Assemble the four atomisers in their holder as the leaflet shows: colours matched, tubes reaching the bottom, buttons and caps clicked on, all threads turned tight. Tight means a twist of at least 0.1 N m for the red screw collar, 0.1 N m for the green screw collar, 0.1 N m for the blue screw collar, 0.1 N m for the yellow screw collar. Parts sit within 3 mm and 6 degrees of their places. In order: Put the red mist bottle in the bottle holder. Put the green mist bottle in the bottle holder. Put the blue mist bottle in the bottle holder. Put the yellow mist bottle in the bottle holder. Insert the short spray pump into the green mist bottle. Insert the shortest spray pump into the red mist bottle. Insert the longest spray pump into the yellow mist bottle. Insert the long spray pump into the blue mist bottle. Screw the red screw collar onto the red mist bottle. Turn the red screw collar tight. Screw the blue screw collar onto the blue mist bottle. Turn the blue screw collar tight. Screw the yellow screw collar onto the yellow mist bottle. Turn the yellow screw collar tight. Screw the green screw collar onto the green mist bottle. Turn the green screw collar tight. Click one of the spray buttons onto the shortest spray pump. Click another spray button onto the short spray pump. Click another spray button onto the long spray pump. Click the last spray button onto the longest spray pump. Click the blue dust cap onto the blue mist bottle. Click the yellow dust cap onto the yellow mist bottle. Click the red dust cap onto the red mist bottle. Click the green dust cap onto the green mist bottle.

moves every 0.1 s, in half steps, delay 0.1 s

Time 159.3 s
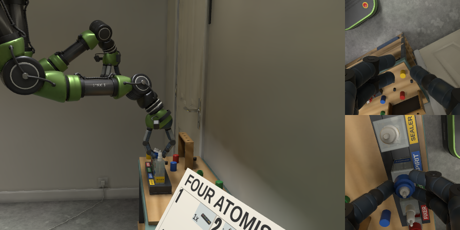C509 R490577516501600501400501496016t500483645i512516646m488517647e399511469 L434527603500600500544500590017t500518645i512483647m488484646e358517561

R501498498501626498500
R500498500501626498500
R499498497502626501500
R496498499502626501500
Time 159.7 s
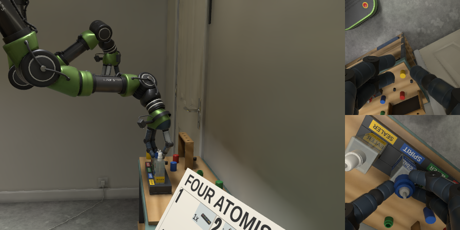C509 R490577516502600501424501565016t500483645i512516646m488517646e407506476 L434527603500600500544500590017t500518645i512483647m488484646e358517561

R497498497501628503500
R496498499501628503500
R497498497501626503500
R496498499501626503500
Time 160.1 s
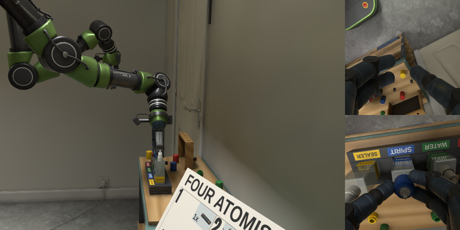C509 R490577516503600501499499600016t500483645i512516646m488517647e419497485 L434527603500600500544500590017t500518645i512483647m488484646e358517561

R495498496503626503500
R494498498503626503500
R494498498504626501500
R494496498506628502500
